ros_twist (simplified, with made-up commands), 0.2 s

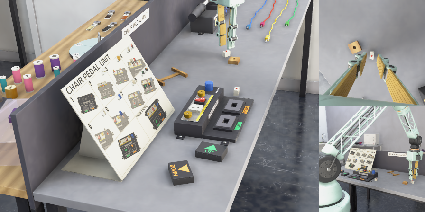R 770 -293 65, 0 1 -100, 83 -55 -1, 37. Camera 274 1689 864, 33 -82 -47, -94 -35 -6

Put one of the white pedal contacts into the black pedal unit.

twist: {linear: {x: 0.001, y: 0.001, z: -0.017}, angular: {x: 0.00, y: 0.01, z: 0.00}}
gripper: {position: 0.037}
